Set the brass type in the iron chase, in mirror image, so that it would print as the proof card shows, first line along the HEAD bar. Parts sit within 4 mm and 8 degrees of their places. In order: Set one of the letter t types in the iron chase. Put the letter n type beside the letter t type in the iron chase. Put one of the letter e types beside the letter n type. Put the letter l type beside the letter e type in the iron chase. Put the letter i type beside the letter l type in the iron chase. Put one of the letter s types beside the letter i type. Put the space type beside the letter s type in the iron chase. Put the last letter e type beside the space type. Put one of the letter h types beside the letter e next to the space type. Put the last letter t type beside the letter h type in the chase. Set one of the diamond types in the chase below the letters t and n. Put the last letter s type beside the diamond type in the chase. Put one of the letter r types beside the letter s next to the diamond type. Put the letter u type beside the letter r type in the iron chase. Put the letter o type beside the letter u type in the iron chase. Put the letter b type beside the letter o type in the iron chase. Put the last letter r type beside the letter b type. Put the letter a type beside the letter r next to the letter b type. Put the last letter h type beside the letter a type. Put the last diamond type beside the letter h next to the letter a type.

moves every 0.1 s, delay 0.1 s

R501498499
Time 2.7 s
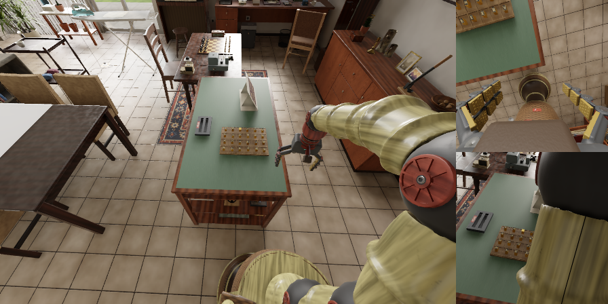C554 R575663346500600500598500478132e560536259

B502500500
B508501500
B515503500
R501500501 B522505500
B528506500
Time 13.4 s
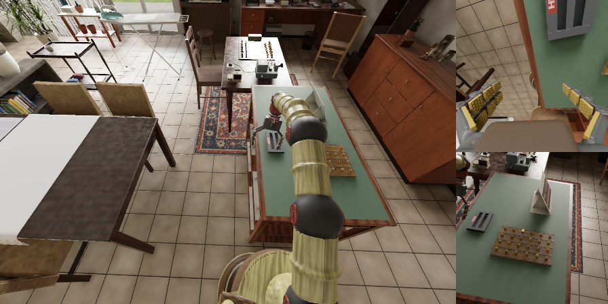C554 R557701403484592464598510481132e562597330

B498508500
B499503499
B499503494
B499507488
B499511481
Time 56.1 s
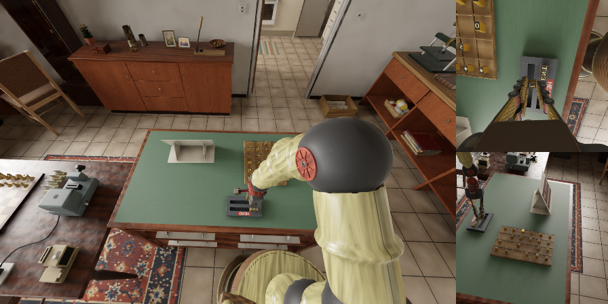C554 R532716324500599512503512401019e542551276

R495507488500506501500
R499506497
R501503499e497504507
Re498502505
hold
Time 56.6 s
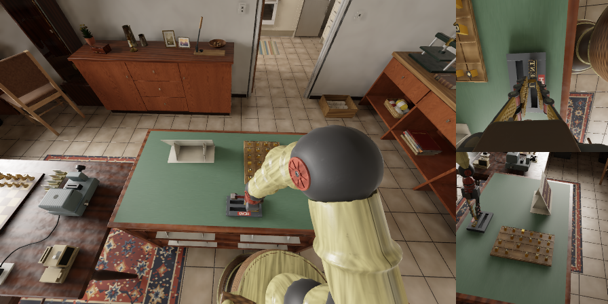C554 R530720321500599512498512401019e541553277

hold
hold
hold
R500501499
R500503499
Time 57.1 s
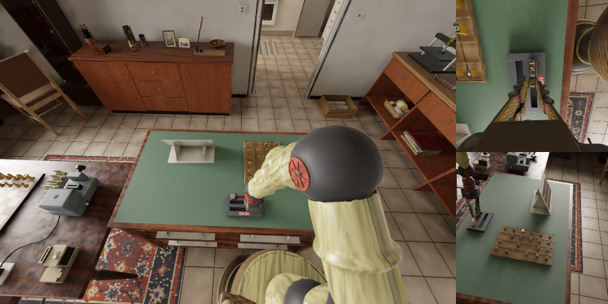C554 R530720321500599512498512401019e541554277

R501504499
R501504499
R501504498
R500504499
R500503499
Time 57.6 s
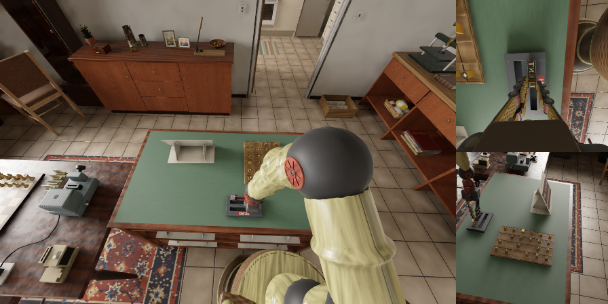C554 R530723321500599512498512401019e540556279

R501503498
R501502498499501500500
R502501498498500500500
R503501499496500500500
R503501501493500500500
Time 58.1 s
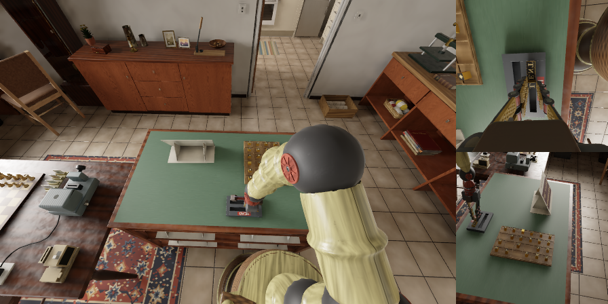C554 R531725321500600509497509400019e540557283

R502502502491500500500
R501501501494500500500
hold
hold
hold
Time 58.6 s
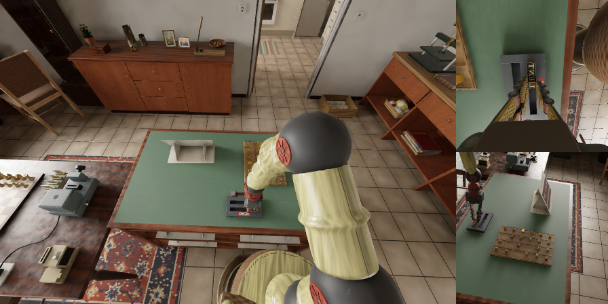C554 R531726321501600500497500400019e540558289

R500499499500500500510
R500499499500500500507
hold
hold
R501498499
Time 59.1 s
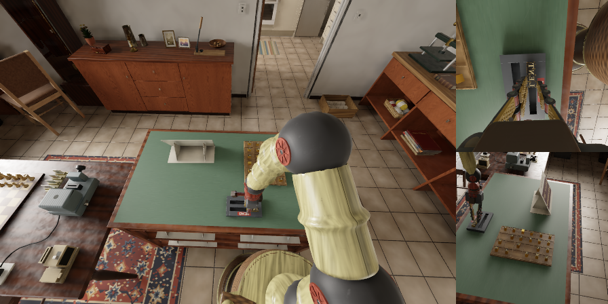C554 R531726321501600500497500400027e539558289

hold
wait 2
R501491499500500500505
R502483501500499500500
R505479511500495501500
R510482522500490500500
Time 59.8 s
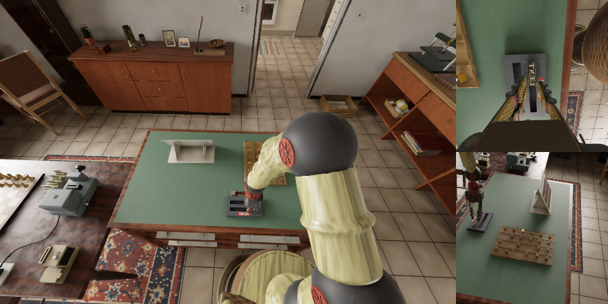C554 R531722322500600500499500400027e541554285

R516489539500484500500
R521496551499478500500
R523499557499476500500
R524499558500475500500
R524499557501475500500
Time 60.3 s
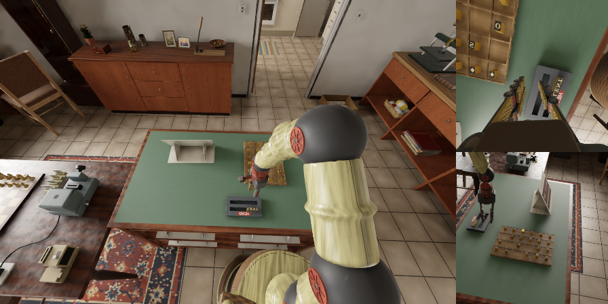C554 R541718347500600499534499406032e548559296

R524499556502475499500
R524499557502475499500
R524500557501475500500
R524500558501475500500
R524500558501475500500
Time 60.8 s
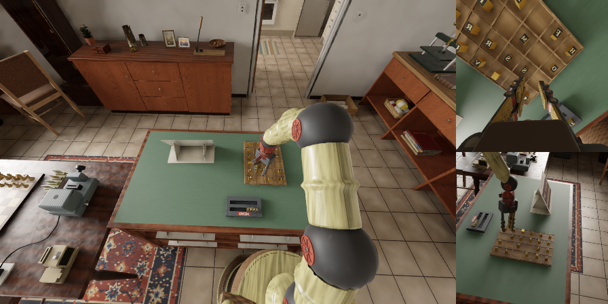C554 R553719378500600499573500432032e555572311

R524499557501475500500
R523499557502475500500
R523499556502475499500
R522500552501477499500
R517502540501483500500
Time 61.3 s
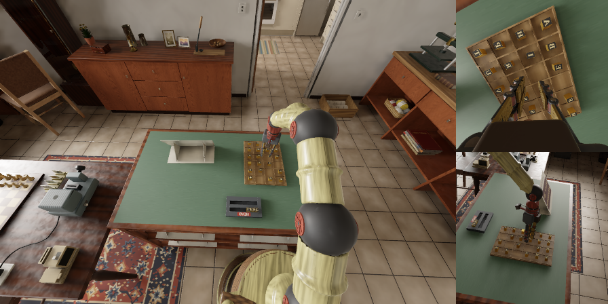C554 R565719410500600499596500473032e561591326

R511504526502489500500
R505502511502494500500
R501500502
hold
hold
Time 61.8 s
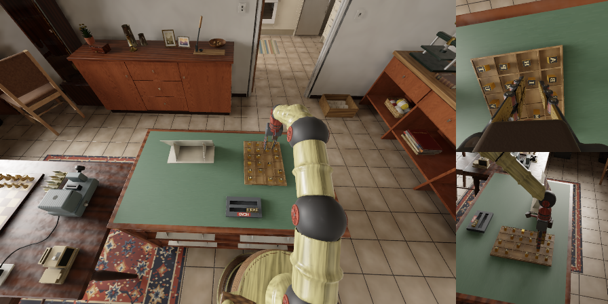C554 R569721419500600500599500487032e563597329

hold
R501504499
R501509498
R500511498500499500500
R500507499
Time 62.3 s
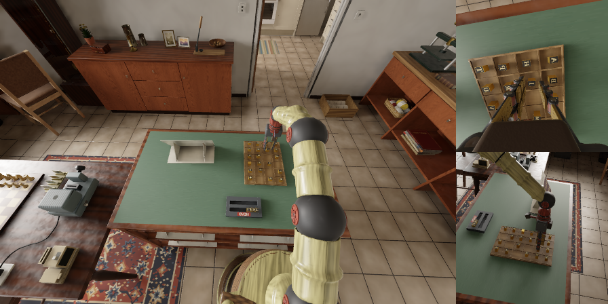C554 R569724419500600500599500487032e563599330

R500503499
R501499498
hold
R501498498500500500483
hold
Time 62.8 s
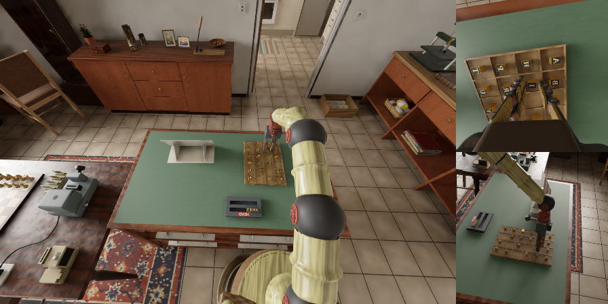C554 R569726419500600500599500488032e563600330

R500498499
hold
hold
hold
hold
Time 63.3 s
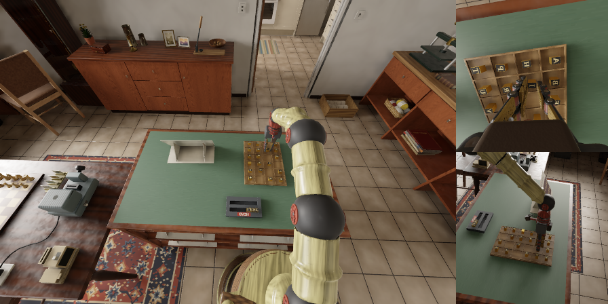C554 R569726419500600500599500488020e562600330

hold
R501498499501500500494
hold
hold
hold
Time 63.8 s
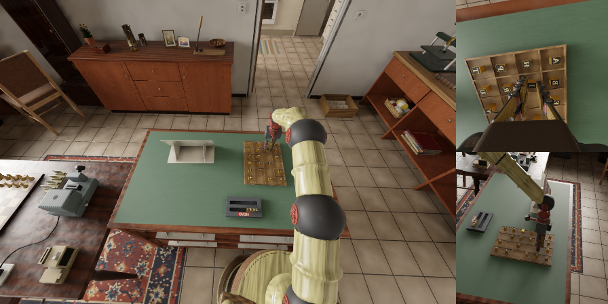C554 R569726419500600500599500488019e563600330

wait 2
R500490498
R500482498500501500500
R498474494500503500500
R495473485500505501500
R488479470500512501500
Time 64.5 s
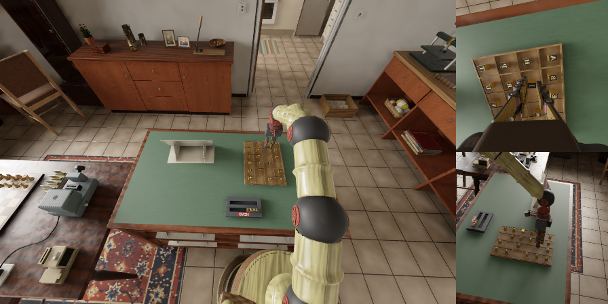C554 R568717417500600501599500484019e562592326

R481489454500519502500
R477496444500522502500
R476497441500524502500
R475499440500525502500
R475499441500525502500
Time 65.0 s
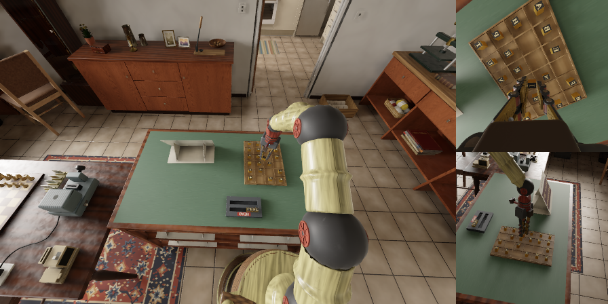C554 R556715389498600504584504445019e556572311

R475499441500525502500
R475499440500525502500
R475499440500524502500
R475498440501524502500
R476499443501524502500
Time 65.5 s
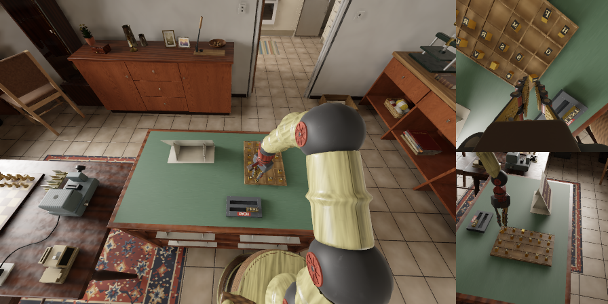C554 R542715357497600508550508414014e549559295

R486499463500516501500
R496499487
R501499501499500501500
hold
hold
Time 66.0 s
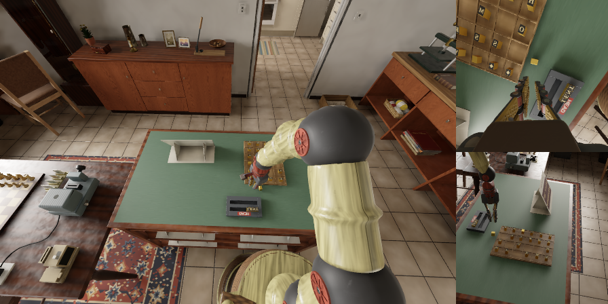C554 R539716349497600508538509408014e547556290

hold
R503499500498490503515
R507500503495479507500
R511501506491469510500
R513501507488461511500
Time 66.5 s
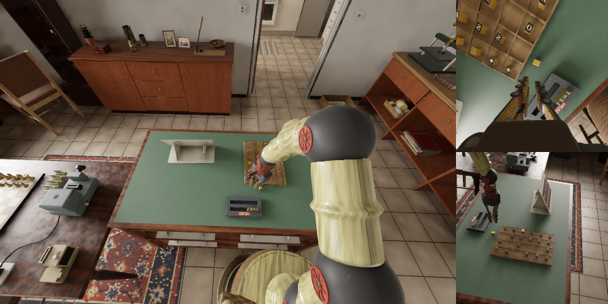C554 R541716350488599498561506421014e552559295

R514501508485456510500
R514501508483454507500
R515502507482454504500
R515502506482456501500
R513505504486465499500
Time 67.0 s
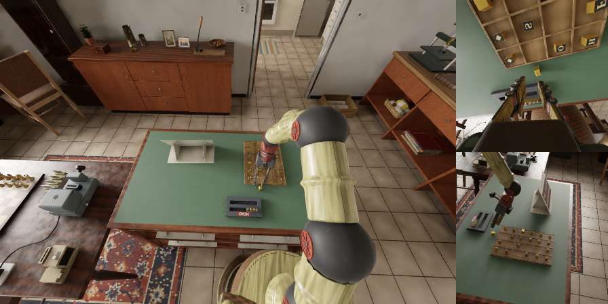C554 R548718354495591458600502491029e553576313

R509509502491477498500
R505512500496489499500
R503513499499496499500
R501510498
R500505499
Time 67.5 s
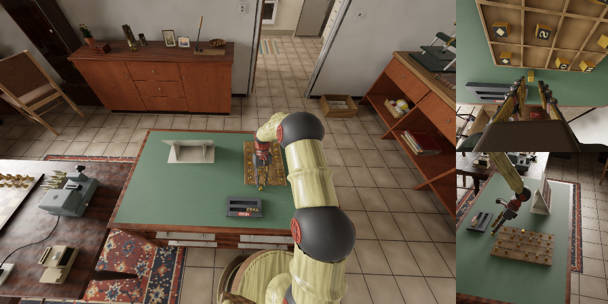C554 R550724355506586450599500512029e550585320

hold
hold
hold
R501499499
hold
hold
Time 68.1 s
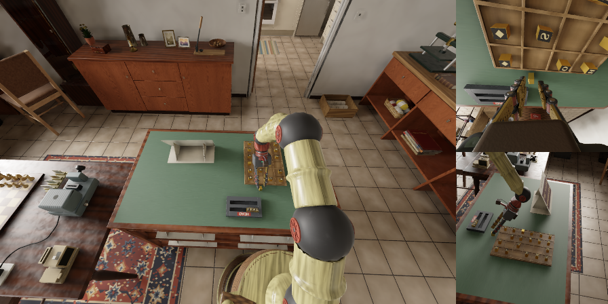C554 R550725355506587450599500512029e550586320

hold
R500499498
R500500498
R500501497500501501500
R500503498
R500504498
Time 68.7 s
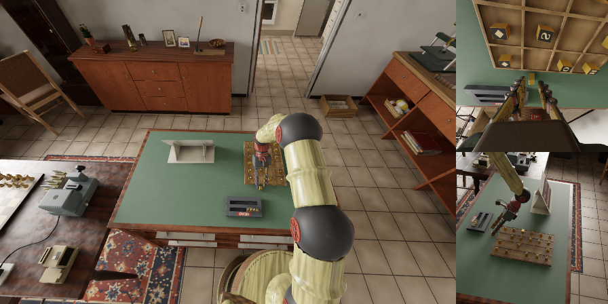C554 R550726355505587450599501512029e550586321

R500504499
R500504499
R500504499
R500503498
R501501499
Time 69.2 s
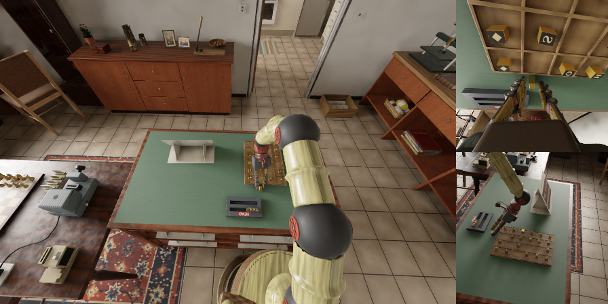C554 R550729355505586450599501511029e550588322

R501500499
hold
hold
R500498498500500500480
hold
hold
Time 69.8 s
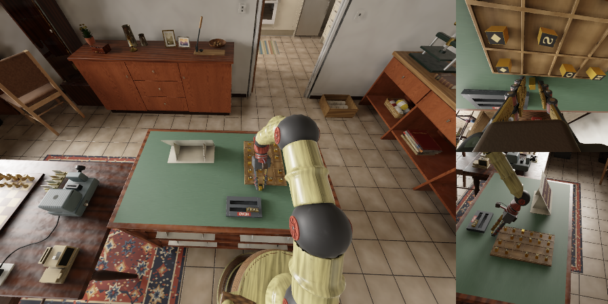C554 R550729355505586450599501511029e550588322

hold
hold
hold
hold
hold
hold
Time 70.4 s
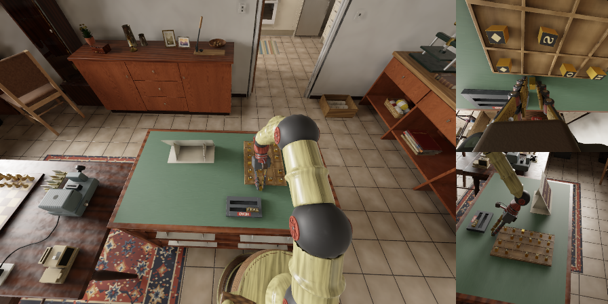C554 R550729355505586450599501511015e550588322

hold
hold
R501498499501500500494
hold
hold
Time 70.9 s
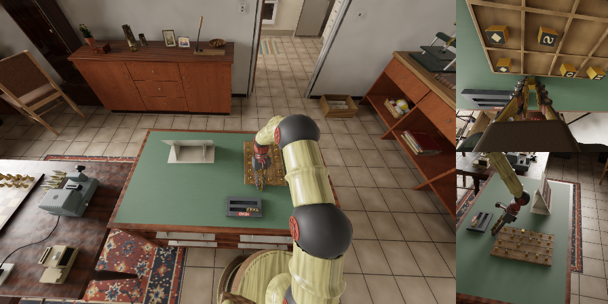C554 R550729355505587451599500511014e550588322

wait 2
R501494499
R501488499
R501481499
R500478499
R501478498503497500500
